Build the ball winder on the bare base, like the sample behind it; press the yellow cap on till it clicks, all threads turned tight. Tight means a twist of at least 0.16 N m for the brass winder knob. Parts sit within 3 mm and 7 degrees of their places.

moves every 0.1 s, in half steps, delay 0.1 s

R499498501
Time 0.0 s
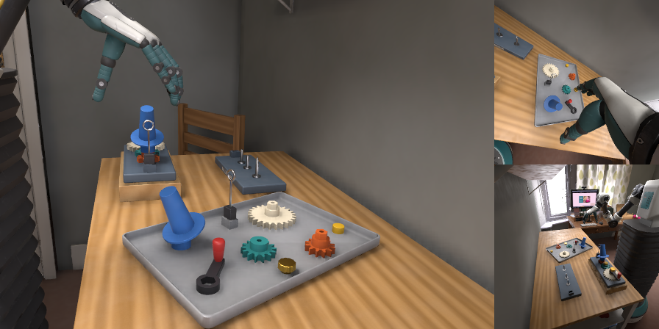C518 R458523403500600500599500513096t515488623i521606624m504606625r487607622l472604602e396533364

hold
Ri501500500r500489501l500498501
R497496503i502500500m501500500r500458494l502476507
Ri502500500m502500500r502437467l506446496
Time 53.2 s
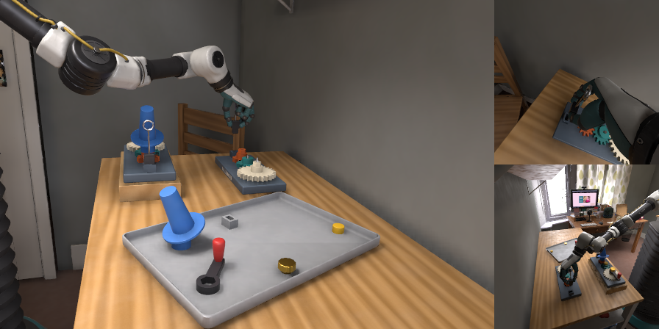C518 R494560539490595530595500532019t514530624i523564625m506564625r489543556l478542551e414516462

R501550496
R501546496
R500528497
hold
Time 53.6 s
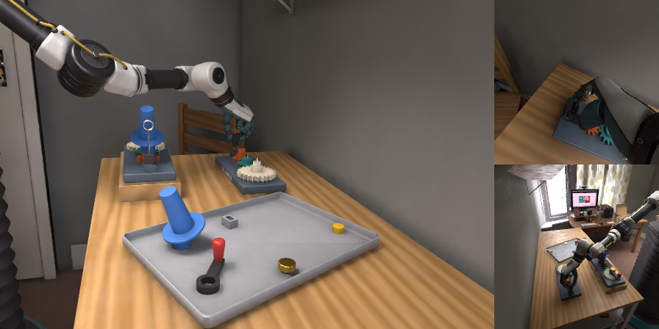C518 R495569538490595530595500532019t514530624i523564625m506564625r489543556l478542551e412517465

R496500499
hold
R497496497
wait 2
R497502500499502501500
R497510503496504502500
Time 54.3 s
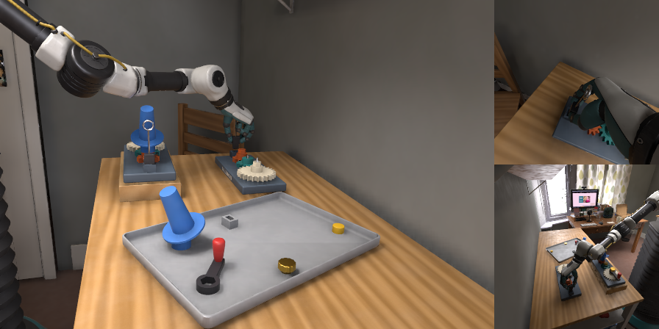C518 R494570538490595530595500532019t514530624i523564625m506564625r489543556l478542551e412517466

R497514503
R496510502
R496504499t503520494
hold
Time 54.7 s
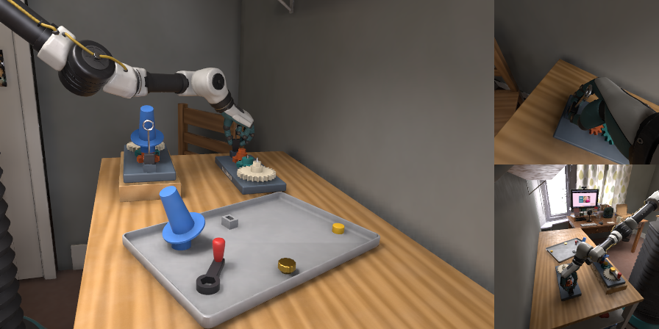C518 R494572539490595528595501531019t514530624i523564625m506564625r489543556l478542551e411517469

hold
hold
R497502497
R497510497501502499500
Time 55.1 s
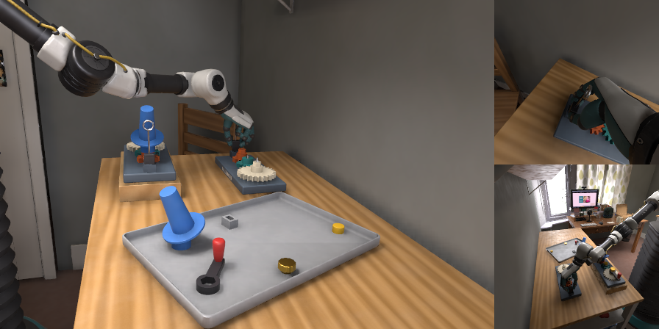C518 R494573539490595528595501531019t515530624i523564625m506564625r489543556l478542551e411517469

R496512499
R496508499
R497502497
hold
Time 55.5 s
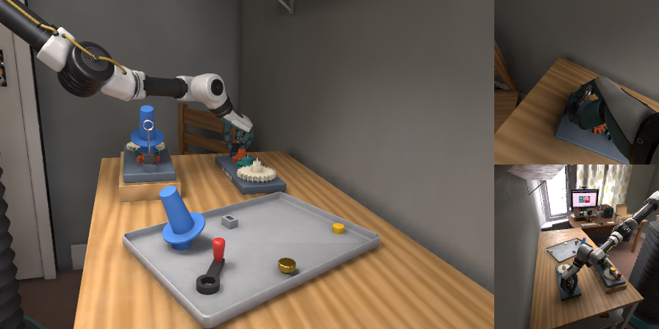C518 R494576539490595529595501530019t515530624i523564625m506564625r489543556l478542551e410518470

hold
R496494499t501510497i500495498m500495498
R496492499t499500500i500499500m500499500
Rt500498500i500502500m500502500
R499490499t500496500i499504500m500504500
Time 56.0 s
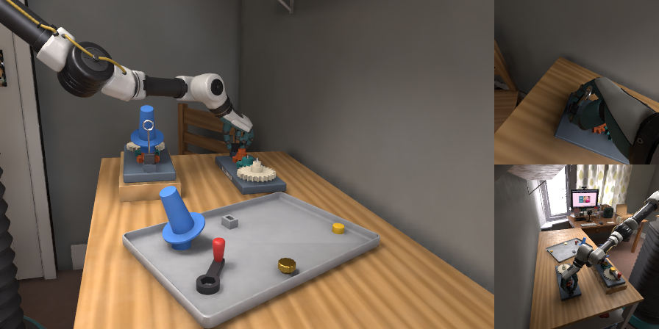C518 R494575539490595529595501530022t515528625i524565626m506565625r489543556l478542551e410518470

R500482494t500490500i500510500m500511500r500499502l500499501
R501468487t500483500i500515500m500516500r501497503l500499504
R505448474t500487500m500511500r500498506l500499503
R507428466r500499504l501499505
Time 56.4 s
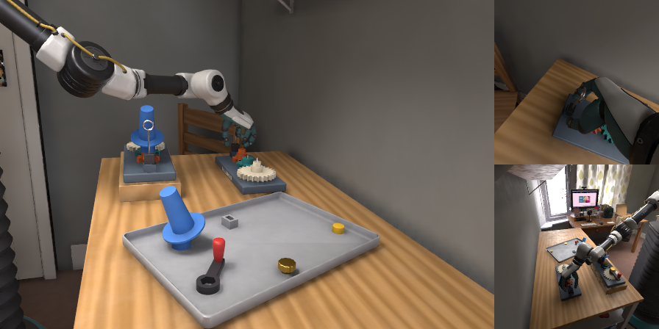C518 R495570536491595529596501530052t515514625i524580626m506580625r490540559l478540554e412517465

R504416460501496499500r500500503
R495414461499490499500r500500502l501499504
R486416462497482497500r500500502
R473424470496474496500t500501500r500500502
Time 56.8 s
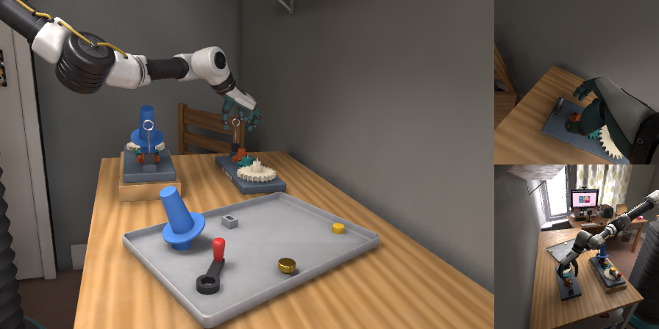C518 R495554529490596527594499535055t515512625i524581626m506581625r490540563l479539559e419511449

R452444481494462492500r500500502
R436466493492452490500r500500502
R420494505491444489500
R414512514491442489500
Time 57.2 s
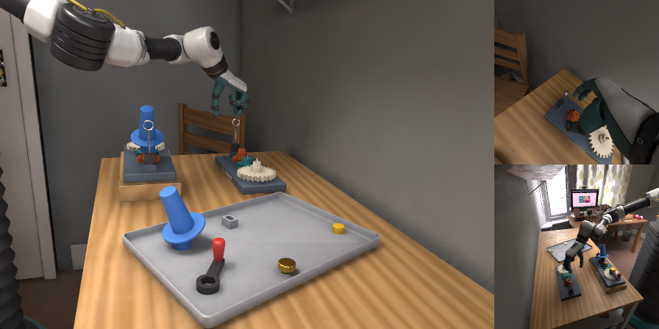C518 R484547526490598519578496562054t515512625i524581626m506581625r490540566l479539559e424498434

R412524520491442489500
R412526522490442488500
R412526522490440488500
R415526522491442489500
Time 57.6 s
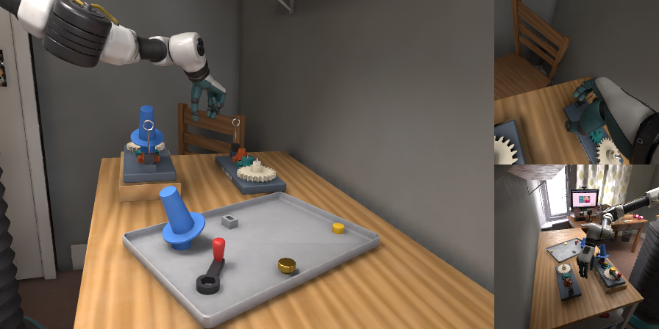C518 R466553530493599508546496589054t515512625i524581626m506581625r490540566l479539559e422501432

R422522521492448490500
R430522517492454490500
R443516513494462492500
R455512511495470493500
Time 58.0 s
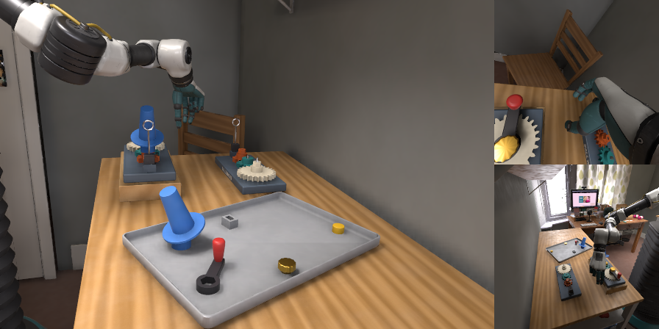C518 R453558533498600502515499599054t515512625i524581626m506581625r490540566l479539559e418509435

R469508507497480497500
R480504504499488499500
R490500502
hold
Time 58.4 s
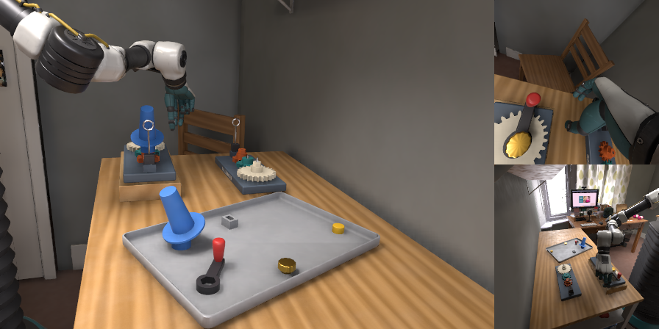C518 R448560534500600500505500600054t515512625i524581626m506581625r490540566l479539559e417511437

hold
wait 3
R499498501
hold
hold
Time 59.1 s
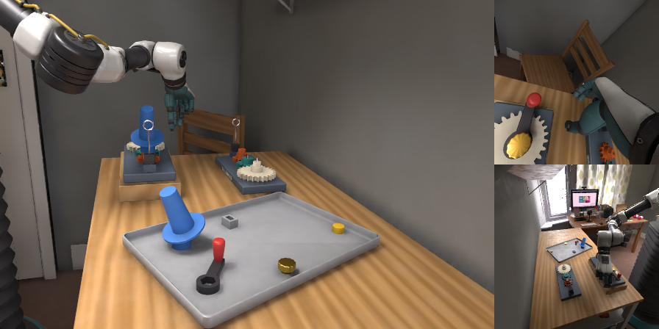C518 R448560534500600500505500600054t515512625i524581626m506581625r490540566l479539559e417512437

hold
B499499500
B497497499
B493494498
B488490497
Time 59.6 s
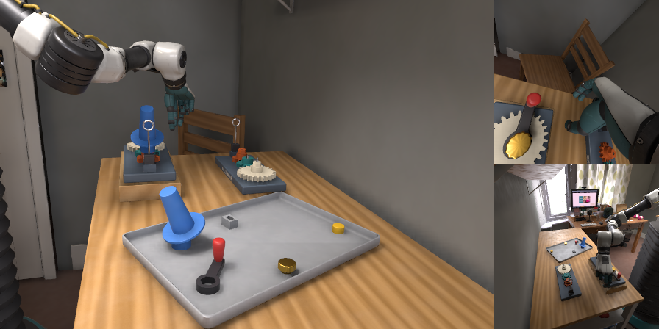C518 R449560534500600500505500600054t515512625i524581626m506581625r490540566l479539559e417512435

B484487497
B481484496
B478481495
B474478494
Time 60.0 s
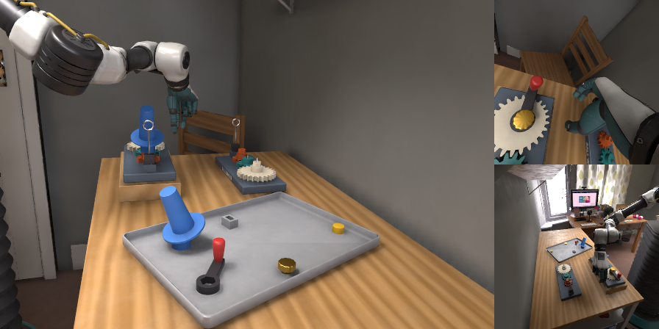C518 R453560523500600500506500600054t515512625i524581626m506581625r490540566l479539559e421512424

B472476494
B470474493
B467472493
B465470493
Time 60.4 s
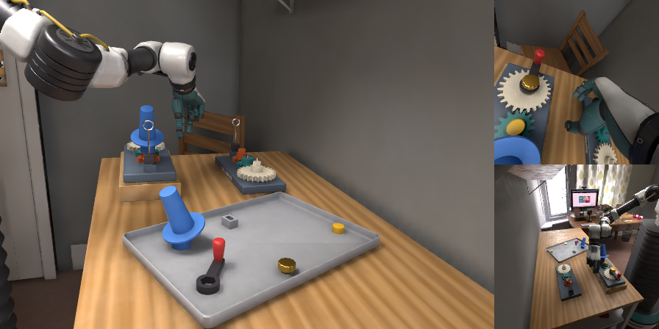C518 R461560506500600500508500600054t515512625i524581626m506581625r490540566l479539559e426512407

B464469492
B464469491
B464469492
B464469492
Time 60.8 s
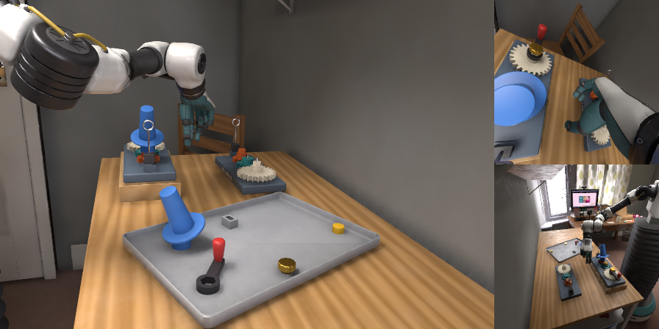C518 R469560484499600500511500599054t515512625i524581626m506581625r490540566l479539559e433512386

B464469492
B465471492
B466472493
B469473493
